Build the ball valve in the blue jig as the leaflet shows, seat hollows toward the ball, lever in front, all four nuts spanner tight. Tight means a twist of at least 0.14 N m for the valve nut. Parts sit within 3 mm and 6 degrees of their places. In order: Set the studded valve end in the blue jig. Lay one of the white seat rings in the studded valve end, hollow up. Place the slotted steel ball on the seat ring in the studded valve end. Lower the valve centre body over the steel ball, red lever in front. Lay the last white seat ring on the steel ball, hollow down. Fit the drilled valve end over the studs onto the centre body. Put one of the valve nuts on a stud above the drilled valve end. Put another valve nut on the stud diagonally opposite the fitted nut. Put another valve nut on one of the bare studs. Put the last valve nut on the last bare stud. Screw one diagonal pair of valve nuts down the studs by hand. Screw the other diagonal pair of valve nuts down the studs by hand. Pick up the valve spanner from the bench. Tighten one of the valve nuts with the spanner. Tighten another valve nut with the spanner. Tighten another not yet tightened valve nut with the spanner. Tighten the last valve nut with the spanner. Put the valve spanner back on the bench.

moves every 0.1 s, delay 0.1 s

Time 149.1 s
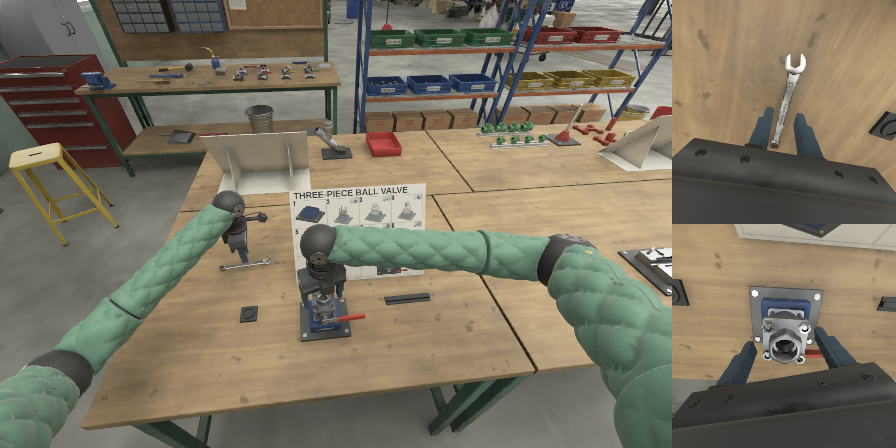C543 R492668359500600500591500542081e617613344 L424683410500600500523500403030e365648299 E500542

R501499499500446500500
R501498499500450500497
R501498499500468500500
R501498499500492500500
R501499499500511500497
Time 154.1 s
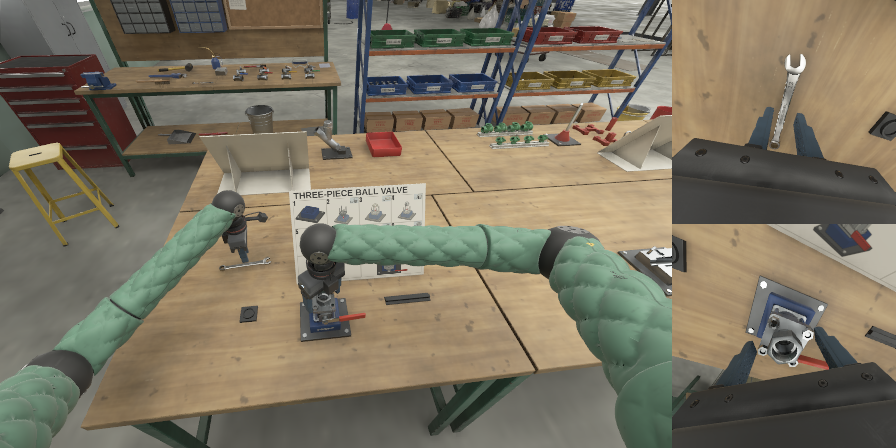C543 R492668359500600500569500573081e617609346 L424683410500600500523500403030e365648299 E500542

R501499499500468501500
hold
R501498498500498500500
hold
hold
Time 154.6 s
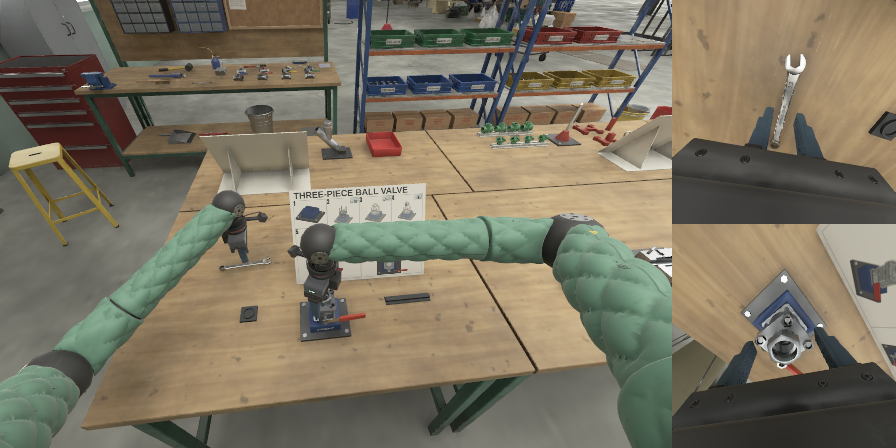C543 R492667359500600500535500594081e617603349 L424683410500600500523500403030e365648299 E500542

R501499499500502500497
R501499499500504500500
R501499499500513500497
R501499499500524500500
R501499498500539500497
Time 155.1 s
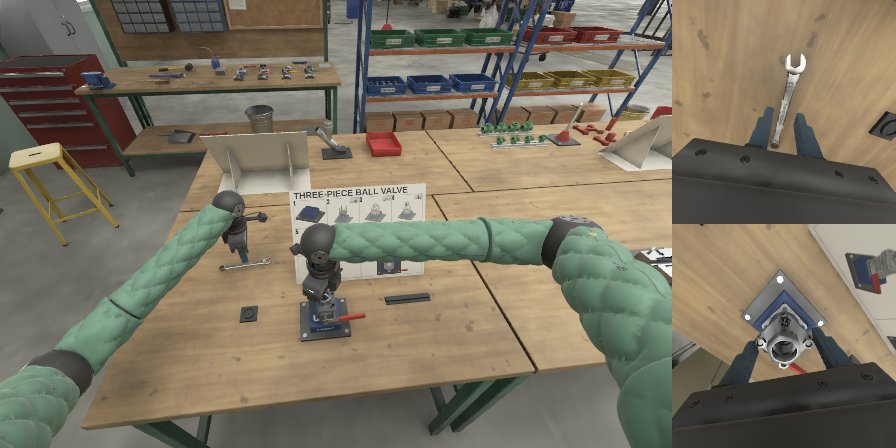C543 R492668359500600500548500588076e617604348 L424683410500600500523500403030e365648299 E500542

R501499498500548500500
R501499498500543500500
R500499498500531500506
R500499499500517500500
hold
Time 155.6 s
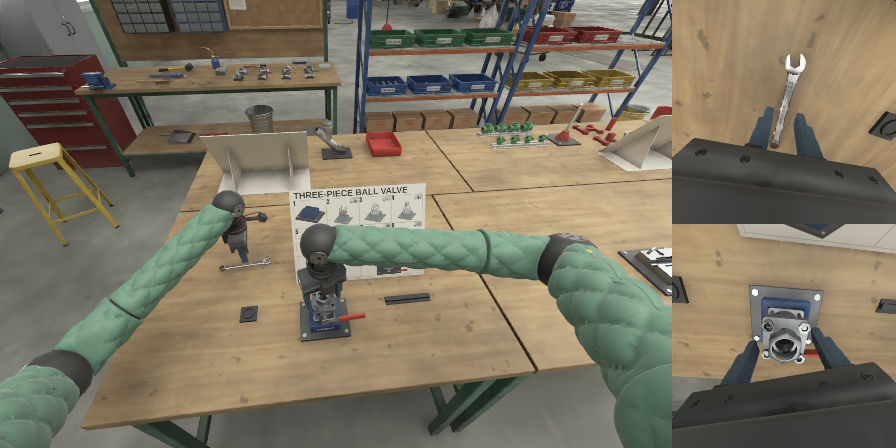C543 R492667359500600500592500538079e617612344 L424683410500600500523500403030e365648299 E500542

R501499499
R501499499500496500500
R501499499500477500500
R501499499500456500500
R501498499500447500500
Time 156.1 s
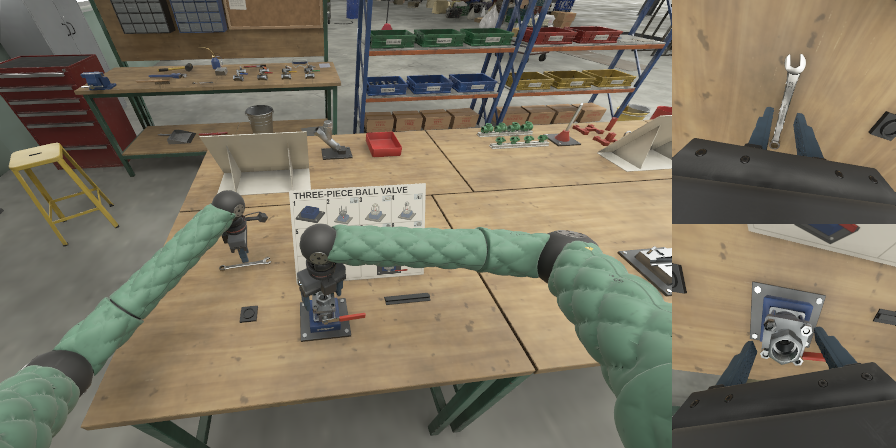C543 R492668359500600500582500557081e617611345 L424683410500600500523500403030e365648299 E500542

R501498499500448501497
R501498498500469501500
R501499498500493500500
R501499499500511500497
R501498499500524500500
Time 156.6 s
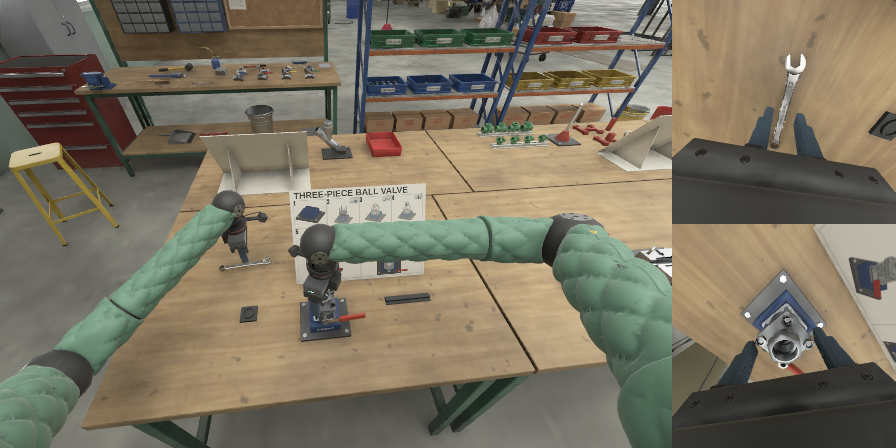C543 R492668359500600500540500592077e617603349 L424683410500600500523500403030e365648299 E500542

R501499498500539500497
R501499499500549500500
R502499498500543500500
R501499497499532500506
R500499498500518500500
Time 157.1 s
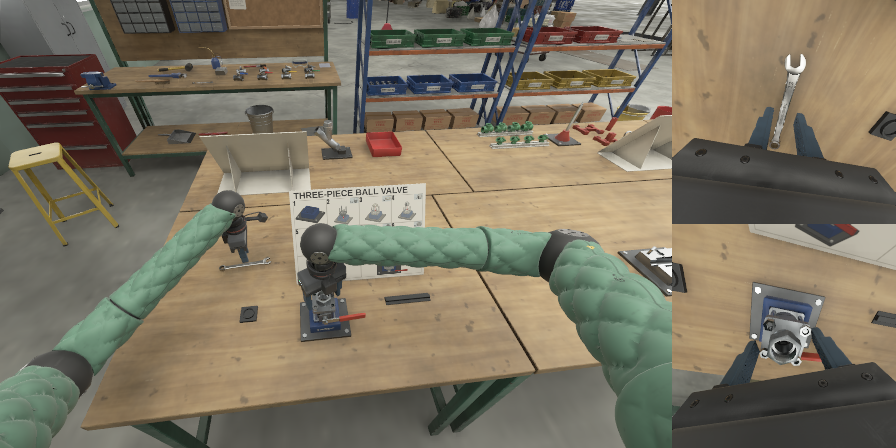C543 R492667359500600500589500546074e617610345 L424683410500600500523500403030e365648299 E500542

R500499499500507500500
hold
R501499499500496500500
R501499499500477500500
R501499499500456500500
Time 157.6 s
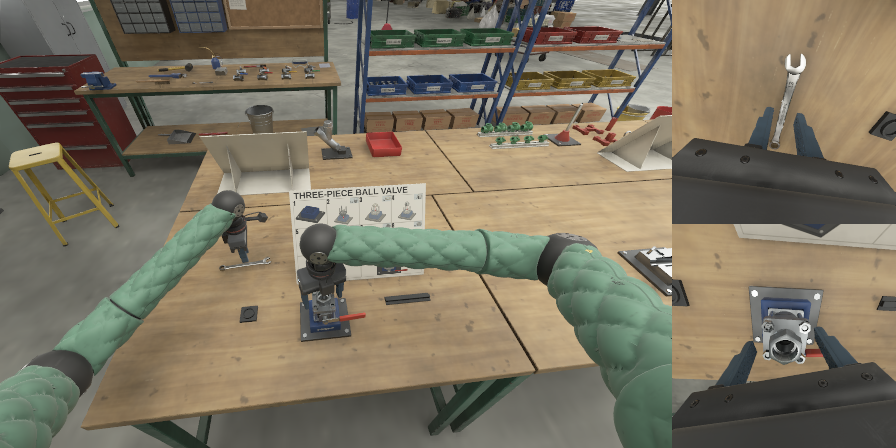C543 R492668359500600500591500543082e617612344 L424683410500600500523500403030e365648299 E500542

R501498499500447500500
R501498499500448501497
R501498499500469501500
R502499499500493500500
R501499499500511500497
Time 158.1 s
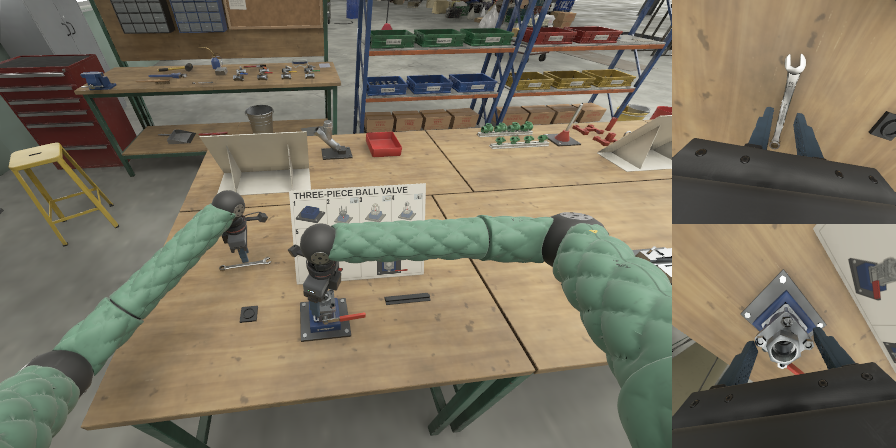C543 R492668359500600500537500593079e617602349 L425683410500600500523500403030e366648299 E500542

R501499499500524500500
R501499498500538500497
R501499498500548500500
R501499498500544500500
R500499498500532500506
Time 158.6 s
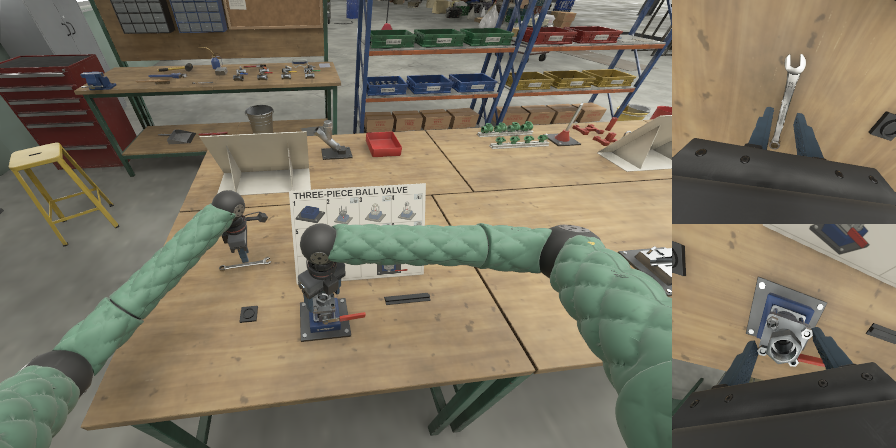C543 R492667359500600500583500556074e617608346 L424683410500600500523500403030e365648299 E500542

R500499498500518500500
hold
hold
R501499499500496500500
R501499499500477500500
